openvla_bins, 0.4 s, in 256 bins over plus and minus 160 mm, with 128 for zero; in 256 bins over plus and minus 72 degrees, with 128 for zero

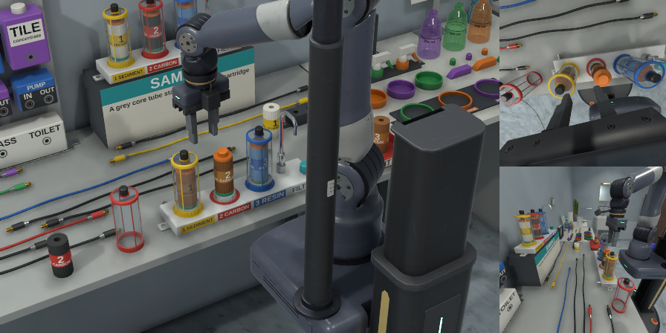R -97 -69 1726, 1 82 58, 79 -36 50, 40. Base. Camera 1949, -2 -82 -58

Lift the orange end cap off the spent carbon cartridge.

154 136 154 128 137 134 93 128 128 128
